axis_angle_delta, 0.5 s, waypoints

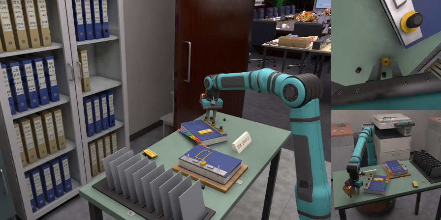R 773 -133 19, 0 1 -100, 52 86 1, 24. Base. Camera -248 1011 695, 72 -58 -38, -62 -78 0

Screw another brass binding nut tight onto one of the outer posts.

position: -1.6 1.2 5.0; rotation: 0.00 -0.01 1.00 6.3; gripper: 0.0
base: 0.0 0.0 0.0
